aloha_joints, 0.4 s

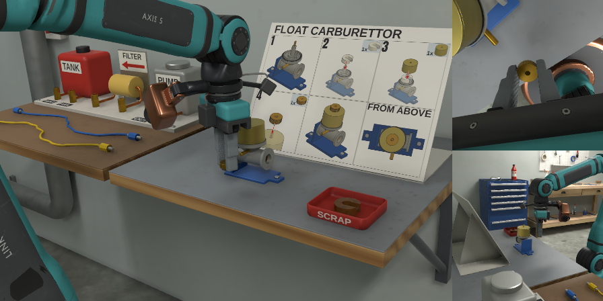R joints -10 -20 128 0 72 -156, 433 63 864, 0 0 -100, -25 -97 0, 24. Camera -188 -653 1231, 62 71 -34, 74 -67 -6
[-0.167, -0.345, 2.230, 0.002, 1.258, -2.727, 0.22]

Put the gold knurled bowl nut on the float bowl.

[-0.179, -0.312, 2.040, 0.000, 1.412, -2.626, 0.19]
